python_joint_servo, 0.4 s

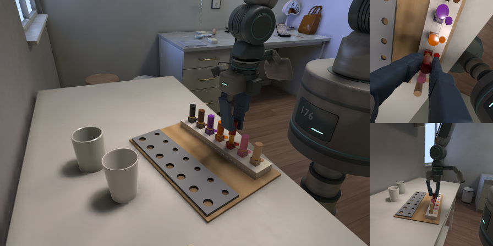R joints -1 33 129 0 18 -106, 441 5 99, 0 0 -100, -96 -29 0, 18. Torso joints 248. Base. Camera 765 482 419, -31 -81 -50, -94 34 3
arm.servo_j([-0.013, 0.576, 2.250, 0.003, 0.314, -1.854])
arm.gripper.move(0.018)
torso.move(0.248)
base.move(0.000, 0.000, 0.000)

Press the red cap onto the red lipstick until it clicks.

arm.servo_j([-0.012, 0.637, 2.245, 0.004, 0.257, -1.856])
arm.gripper.move(0.000)
